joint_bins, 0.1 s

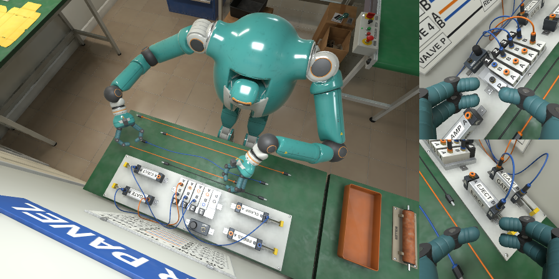R joints 8 60 12 100 89 -63 30, 481 -417 131, 60 46 -65, 77 -57 31, 22, tips 0 -20 129, 12 20 130, -12 19 130. L joints 48 40 -39 122 30 -73 103, 511 49 170, 68 -40 -61, -69 -63 -36, 22, tips 0 20 130, 12 -19 131, -12 -19 131. Torso joints 483. Base. Camera 651 75 955, -35 -19 -92, -36 93 -5

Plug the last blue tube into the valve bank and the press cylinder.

132 135 122 129 125 121 129 46 128 128 128 128 128 128 128 128 128 130 135 129 129 144 122 119 45 128 128 128 128 128 128 128 128 128 128 128 128 128
